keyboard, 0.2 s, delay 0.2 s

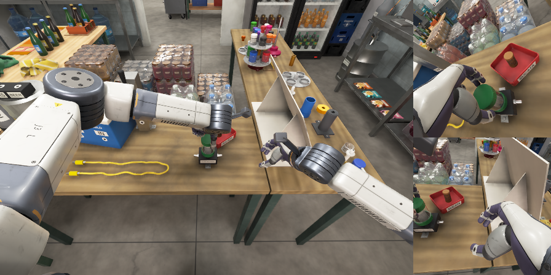R 193 522 388, -47 87 18, 36 1 93, 46, tips 15 16 125, 24 77 125, 6 77 126, -10 40 66, -21 39 60. L 5 542 488, 0 100 0, 40 0 -92, 61, tips 15 -9 124, 24 -85 125, 7 -85 125, -10 -40 66, -21 -39 60. Base. Head 10 48. Camera 662, 0 74 68, 100 0 0

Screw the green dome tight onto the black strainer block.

L> q19 x5 thumb 0 -4 0 index 0 4 0 middle 0 4 0
